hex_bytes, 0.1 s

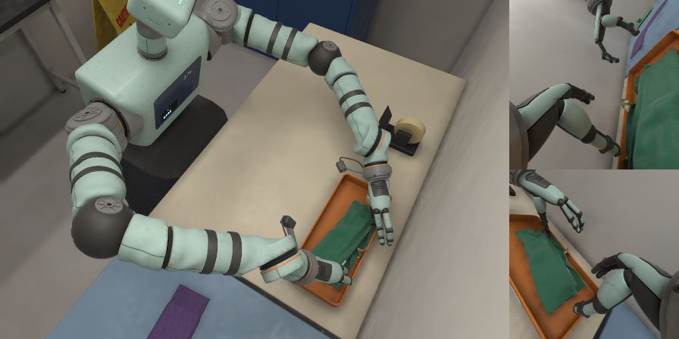R 143 788 226, 6 97 22, 97 0 -26, 59, tips 13 3 104, 18 75 105, 3 75 105. L 285 803 333, 18 85 -50, 4 51 86, 81, tips 13 10 103, 18 -87 105, 3 -90 105. Base. Camera 883, -1 85 52, 100 1 0

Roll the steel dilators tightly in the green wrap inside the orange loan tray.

81780B7FF82E7C984343380080080080080080080080080080A7D18577E97C67D9000800800800800800800800800800800800800
